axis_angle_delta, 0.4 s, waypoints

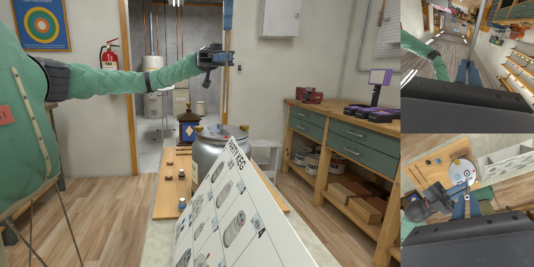R 656 164 1303, 0 0 -100, 0 -100 0, 12. L 655 170 1222, 26 -97 0, 97 26 0, 7. Base. Camera 598 -499 1189, -2 96 -27, 100 2 1

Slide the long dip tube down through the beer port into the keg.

right position: 0.0 0.0 0.0; rotation: 0.70 -0.71 -0.06 0.2; gripper: 0.0
left position: 0.0 0.0 0.0; rotation: 0.76 -0.65 -0.06 0.3; gripper: 3.1
base: 0.0 0.0 0.0
